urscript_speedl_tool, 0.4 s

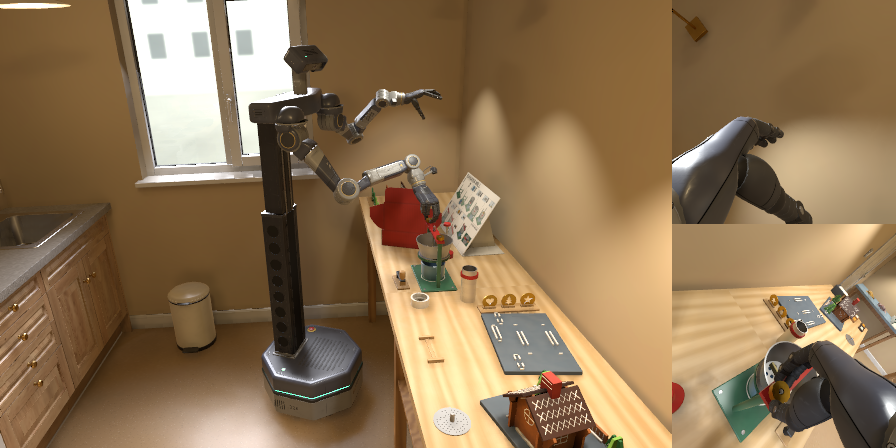R 354 717 1838, 0 100 1, 49 1 -87, 22, tips 15 28 124, 24 65 125, 6 65 125, -10 40 58, -21 40 53. L 440 345 2337, 76 64 -4, -64 76 4, 96, tips 15 12 123, 21 -106 124, 4 -106 125, -13 -107 122, -28 -104 102. Base. Camera 942, -1 37 93, 100 4 0

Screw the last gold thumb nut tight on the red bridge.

speedl(in_tool([0.000, 0.002, 0.000, 0.01, -0.02, 1.62]), a=5) # right
rq_move(237) # right
set_thumb([0.000, 0.000, 0.000]) # right
set_index([0.000, 0.000, 0.000]) # right
set_middle([0.000, 0.000, 0.000]) # right
set_ring([-0.002, 0.002, -0.002]) # right
set_little([-0.001, 0.003, -0.005]) # right
speedl(in_tool([0.000, 0.000, 0.000, 0.00, 0.00, 0.00]), a=5) # left
rq_move(0) # left
set_thumb([0.000, 0.000, 0.000]) # left
set_index([0.000, 0.000, 0.000]) # left
set_middle([0.000, 0.000, 0.000]) # left
set_ring([0.000, 0.000, 0.000]) # left
set_little([0.000, 0.000, 0.000]) # left
set_base([0.000, 0.000, 0.000])
